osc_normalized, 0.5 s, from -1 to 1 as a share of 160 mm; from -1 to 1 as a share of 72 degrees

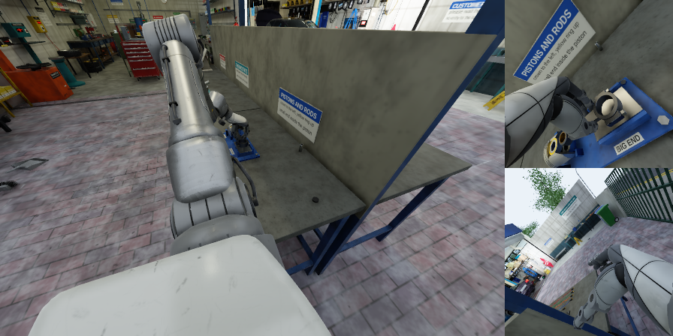R 582 38 498, 32 92 -22, 93 -35 -11, 104, tips 9 -10 133, 25 112 135, 7 113 135, -11 113 131. L 272 851 73, 0 17 -99, -100 -3 0, 17, tips 16 -33 134, 26 -66 136, 6 -65 135, -11 -47 60. Base. Head 71 40. Camera 81 84 535, 24 72 -65, 95 -32 0

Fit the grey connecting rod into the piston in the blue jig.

[0.000, 0.000, 0.000, 0.000, 0.000, 0.000, -1.00, 0.000, 0.000, 0.000, 0.000, 0.000, 0.000, 0.000, 0.000, 0.000, 0.000, 0.000, 0.000, 0.001, 0.012, -0.034, -0.016, -0.001, 0.000, 0.96, -0.006, 0.000, 0.000, 0.000, 0.000, 0.000, 0.000, 0.000, 0.000, 0.000, 0.000, 0.000, 0.000, 0.000, 0.000, 0.000, 0.000]
